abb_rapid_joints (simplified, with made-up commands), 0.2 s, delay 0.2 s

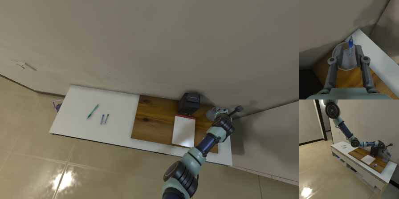R joints 40 27 63 1 -44 1, 518 -422 157, 57 -45 -69, -65 -76 -4, 28. Torso joints 47. Base. Camera 256 9 866, 36 6 -93, 16 -99 0
MoveAbsJ [39.5,27.2,63.1,1.4,-43.9,1.1], v10, fine, tool0;
g_MoveTo 28.2;
Set_torso [47.2];
Set_base [0.0,0.0,0.0];

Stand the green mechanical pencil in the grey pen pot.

MoveAbsJ [39.0,16.2,89.4,-0.5,-58.9,1.7], v600, fine, tool0;
Set_base [0.0,0.2,0.0];
